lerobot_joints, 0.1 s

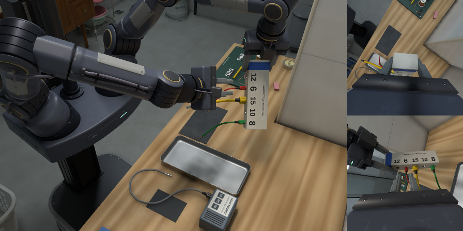R joints -11 39 19 90 54 26 -38, 540 144 281, 27 88 -39, 38 -47 -80, 20. L joints -20 46 -30 41 -12 105 125, 567 259 299, -17 20 -96, 78 63 0, 60. Torso joints 534. Camera 844 -482 815, -45 57 -69, 78 62 0
{"right_j1.pos": -11.4, "right_j2.pos": 39.5, "right_j3.pos": 18.6, "right_j4.pos": 89.7, "right_j5.pos": 54.1, "right_j6.pos": 26.5, "right_j7.pos": -38.4, "right_grip.pos": 18, "left_j1.pos": -19.6, "left_j2.pos": 46.2, "left_j3.pos": -29.6, "left_j4.pos": 41.0, "left_j5.pos": -11.5, "left_j6.pos": 105.1, "left_j7.pos": 124.9, "left_grip.pos": 55, "t1.pos": 534.2}

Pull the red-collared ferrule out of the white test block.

{"right_j1.pos": -11.3, "right_j2.pos": 40.1, "right_j3.pos": 19.1, "right_j4.pos": 89.6, "right_j5.pos": 54.5, "right_j6.pos": 25.9, "right_j7.pos": -38.9, "right_grip.pos": 18, "left_j1.pos": -19.5, "left_j2.pos": 46.0, "left_j3.pos": -29.4, "left_j4.pos": 40.8, "left_j5.pos": -11.2, "left_j6.pos": 105.2, "left_j7.pos": 124.9, "left_grip.pos": 46, "t1.pos": 534.4}
